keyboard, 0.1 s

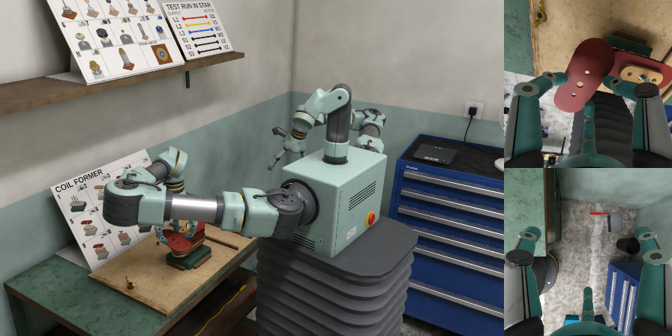R 150 672 1647, -21 91 36, 83 -2 55, 142, tips 0 -82 147, 71 41 147, -71 41 147. L -218 715 1167, 0 100 0, -21 0 98, 58, tips 0 34 146, 37 -22 147, -31 -15 146. Camera 878, 1 39 92, 100 -1 0

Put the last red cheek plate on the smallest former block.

L> d3 r2 w9 e8 x15
